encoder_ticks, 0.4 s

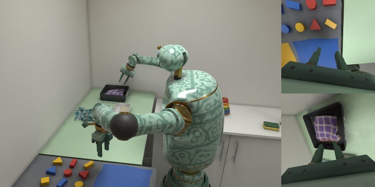R joints 95 85 -80 80 -110 78 59, 528 -608 146, 44 1 -90, -90 -4 -44, 32. L joints 135 54 -127 125 -105 84 22, 429 247 124, 1 -1 -100, -29 -96 1, 46. Torso joints 230. Base. Camera 128 1188 857, 13 -91 -40, -99 -15 3
3128,3020,1136,2953,799,2937,2716,32,3585,2667,601,3475,855,3006,2299,46,230,0,0,2048

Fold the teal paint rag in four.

3131,3008,1139,2984,772,2963,2701,32,3585,2668,601,3475,855,3006,2299,46,230,0,0,2048
